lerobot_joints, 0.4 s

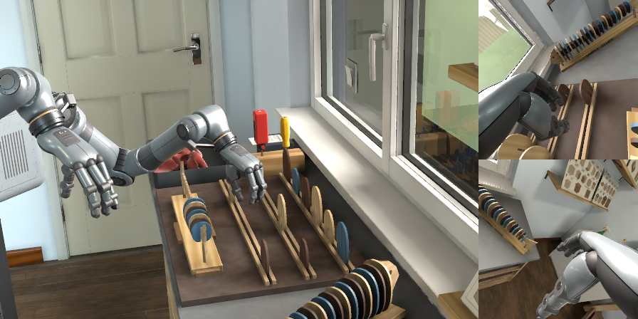R joints 80 61 -42 90 -111 92 -139, 605 -134 1209, 0 0 -100, 100 0 0, 96, tips 17 -13 122, 29 106 123, 6 107 125, -18 107 121. L joints -2 40 19 120 44 -79 6, 520 443 979, 12 -2 -99, -99 1 -12, 26, tips 17 -26 123, 25 -68 124, 6 -68 124, -13 -40 67. Torso joints 662. Base. Camera 1608 -945 1727, -58 73 -34, 79 61 -5
{"right_j1.pos": 80.1, "right_j2.pos": 61.0, "right_j3.pos": -41.9, "right_j4.pos": 90.2, "right_j5.pos": -111.1, "right_j6.pos": 92.0, "right_j7.pos": -139.0, "right_grip.pos": 100, "right_thumb_x.pos": 16.8, "right_thumb_y.pos": -12.7, "right_thumb_z.pos": 121.9, "right_index_x.pos": 29.1, "right_index_y.pos": 106.0, "right_index_z.pos": 123.5, "right_middle_x.pos": 5.6, "right_middle_y.pos": 107.0, "right_middle_z.pos": 124.6, "right_ring_x.pos": -18.0, "right_ring_y.pos": 106.8, "right_ring_z.pos": 121.1, "left_j1.pos": -1.5, "left_j2.pos": 40.0, "left_j3.pos": 18.9, "left_j4.pos": 119.9, "left_j5.pos": 43.8, "left_j6.pos": -79.2, "left_j7.pos": 5.5, "left_grip.pos": 27, "left_thumb_x.pos": 17.0, "left_thumb_y.pos": -25.6, "left_thumb_z.pos": 123.2, "left_index_x.pos": 25.4, "left_index_y.pos": -68.0, "left_index_z.pos": 124.2, "left_middle_x.pos": 5.6, "left_middle_y.pos": -68.1, "left_middle_z.pos": 124.4, "left_ring_x.pos": -13.1, "left_ring_y.pos": -40.1, "left_ring_z.pos": 66.6, "t1.pos": 661.8, "forward.pos": 0.0, "left.pos": 0.0, "turn_left.pos": 0.0}

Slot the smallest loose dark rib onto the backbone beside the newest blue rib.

{"right_j1.pos": 80.1, "right_j2.pos": 61.0, "right_j3.pos": -41.9, "right_j4.pos": 90.1, "right_j5.pos": -111.0, "right_j6.pos": 92.0, "right_j7.pos": -139.1, "right_grip.pos": 100, "right_thumb_x.pos": 16.8, "right_thumb_y.pos": -12.7, "right_thumb_z.pos": 121.9, "right_index_x.pos": 29.1, "right_index_y.pos": 105.9, "right_index_z.pos": 123.5, "right_middle_x.pos": 5.6, "right_middle_y.pos": 107.0, "right_middle_z.pos": 124.6, "right_ring_x.pos": -18.0, "right_ring_y.pos": 106.8, "right_ring_z.pos": 121.1, "left_j1.pos": 16.8, "left_j2.pos": 37.2, "left_j3.pos": 2.0, "left_j4.pos": 101.1, "left_j5.pos": 15.3, "left_j6.pos": -79.6, "left_j7.pos": 33.4, "left_grip.pos": 27, "left_thumb_x.pos": 17.0, "left_thumb_y.pos": -25.4, "left_thumb_z.pos": 123.2, "left_index_x.pos": 25.8, "left_index_y.pos": -68.0, "left_index_z.pos": 124.2, "left_middle_x.pos": 5.6, "left_middle_y.pos": -68.5, "left_middle_z.pos": 124.4, "left_ring_x.pos": -13.1, "left_ring_y.pos": -39.9, "left_ring_z.pos": 66.6, "t1.pos": 661.6, "forward.pos": 0.1, "left.pos": 0.0, "turn_left.pos": 0.0}
